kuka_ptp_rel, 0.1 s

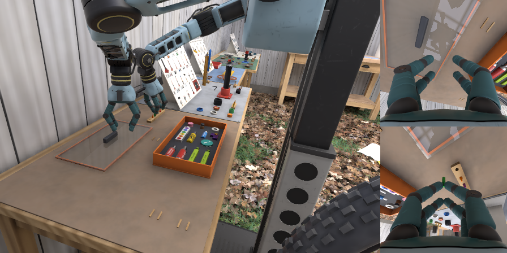R joints 68 14 -104 68 -106 85 -92, 448 -118 71, -15 -30 -94, 89 -46 1, 1, tips 19 -8 131, 19 9 132, -19 7 131, -19 -7 131. L joints 73 27 -106 84 -103 71 -90, 453 123 89, -6 9 -99, -89 -46 1, 33, tips 18 24 131, 19 -26 131, -19 -25 131, -19 28 132. Torso joints 801. Base. Camera 36 707 422, 28 -86 -42, -94 -34 8

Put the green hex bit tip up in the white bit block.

R: PTP_REL {A1 -0.22, A2 0.49, A3 -0.38, A4 5.26, A5 -0.42, A6 0.86, A7 4.45}
R: GRIP(0.0)
L: PTP_REL {A1 -0.17, A2 -0.57, A3 0.61, A4 -3.03, A5 1.37, A6 -0.85, A7 -7.30}
L: GRIP(27.4)
L: SET_thumb({thumb_x 0.0, thumb_y -1.4, thumb_z 0.1})
L: SET_index({index_x 0.0, index_y 1.5, index_z 0.1})
L: SET_middle({middle_x 0.0, middle_y 1.3, middle_z 0.1})
L: SET_ring({ring_x 0.0, ring_y 1.1, ring_z -0.4})
